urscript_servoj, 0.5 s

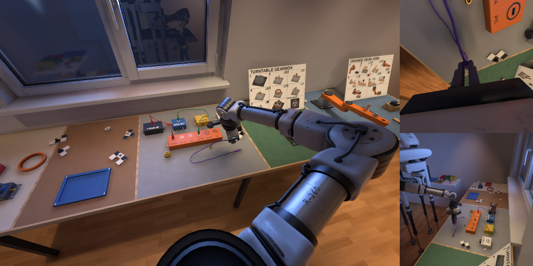R joints 50 105 -105 104 82 -74 -50, 789 -53 863, 23 -22 -95, 94 29 16, 10. Torso joints 614. Base. Head 10 44. Camera 251 14 1410, 71 12 -69, 17 -98 0
servoj([0.8734, 1.8364, -1.8382, 1.8190, 1.4368, -1.2946, -0.8683])
rq_move(232)
set_torso([0.614])
set_base([0.000, 0.000, 0.0000])
set_head([0.1736, 0.7682])

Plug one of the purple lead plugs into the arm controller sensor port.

servoj([0.9613, 1.7930, -1.6855, 1.9301, 1.5981, -1.2051, -0.6597])
rq_move(255)
set_head([0.1758, 0.7685])
